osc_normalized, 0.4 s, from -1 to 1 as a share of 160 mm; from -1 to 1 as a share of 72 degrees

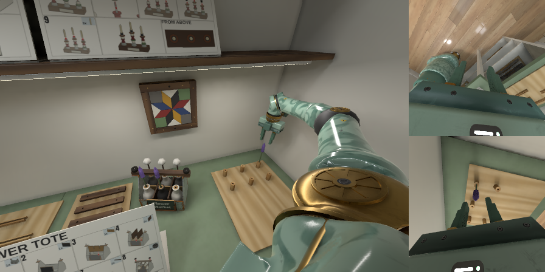R 316 -736 1019, 1 1 -100, -100 5 -1, 39. L 343 557 1014, 0 1 -100, 100 6 0, 48. Base. Head -45 34. Camera 106 -63 1464, 59 -59 -56, -71 -71 0

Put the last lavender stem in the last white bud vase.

[0.007, -0.009, -0.106, -0.007, 0.007, 0.000, 0.30, 0.000, 0.000, 0.000, 0.000, 0.000, 0.000, 0.13, 0.000, 0.000, 0.000, 0.000, 0.000]
